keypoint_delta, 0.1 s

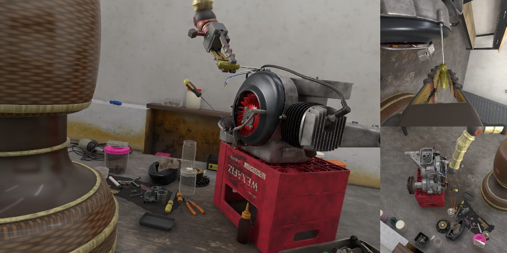R 119 -45 891, 31 58 -76, 21 -82 -54, 20. Camera 538, 2 18 98, 100 -10 0

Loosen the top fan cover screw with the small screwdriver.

R501499500505485491496517512
